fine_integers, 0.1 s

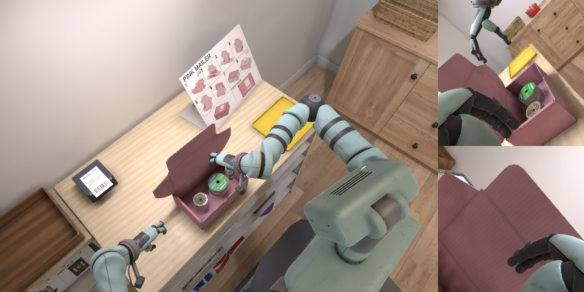R 449 -16 232, 19 2 -98, 97 13 19, 73, tips 13 -4 105, 18 81 106, 3 82 106. L 434 274 191, 5 -23 -97, -20 95 -24, 38, tips 13 -15 105, 18 -66 105, 4 -66 105. Base. Camera 102 321 1131, 39 -37 -84, -71 -71 -2
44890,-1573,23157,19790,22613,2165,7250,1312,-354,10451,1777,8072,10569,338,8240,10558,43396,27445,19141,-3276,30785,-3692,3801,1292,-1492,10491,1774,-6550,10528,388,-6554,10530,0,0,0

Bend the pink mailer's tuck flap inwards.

45926,-1635,27407,20300,21818,2359,5325,1312,877,10442,1777,7050,10562,338,7167,10557,43646,22440,17588,-2124,31008,-3104,3167,1294,-1798,10489,1774,-6063,10529,388,-6065,10530,1,-4,0
